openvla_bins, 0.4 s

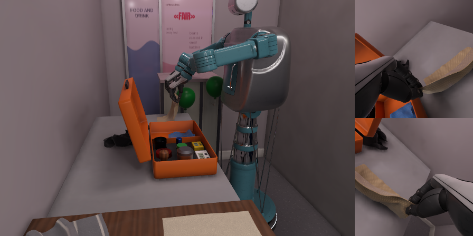R -32 -164 1668, 9 95 29, -99 12 -10, 0, tips 14 40 125, 22 50 126, 4 50 126. L -3 -100 1472, 7 93 36, 99 -12 11, 0, tips 15 -38 125, 22 -49 125, 5 -47 125. Base. Camera 1340, 0 -95 -31

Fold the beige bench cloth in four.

147 149 138 131 132 112 0 128 128 128 128 128 128 128 128 128 147 149 137 130 133 111 0 128 128 128 128 128 128 128 128 128 128 128 128
